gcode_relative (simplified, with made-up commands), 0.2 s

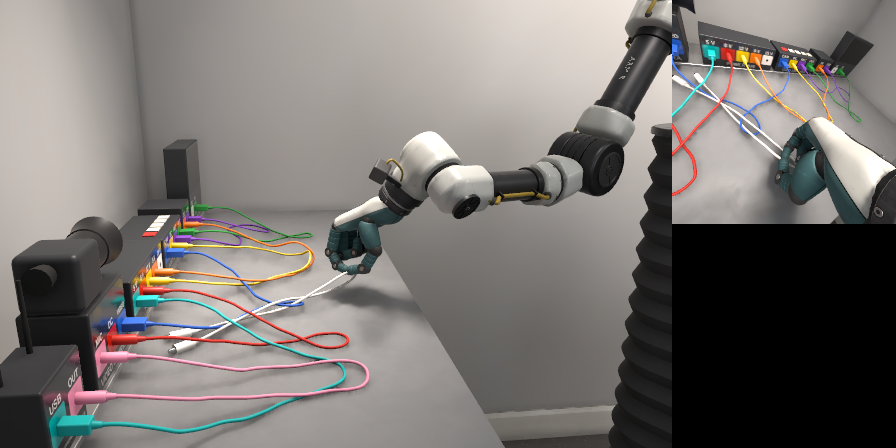R 567 -375 823, 23 7 -97, 28 -96 0, 0, tips 18 40 107, 19 52 109, 6 45 62, -10 43 56, -22 42 51. Base. Camera 1056 277 1132, -56 -78 -26, -81 58 0

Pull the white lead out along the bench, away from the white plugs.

G91 G1 X-23.3 Y2.6 Z12.0 A-0.3 B1.2 C0.0 S0.0
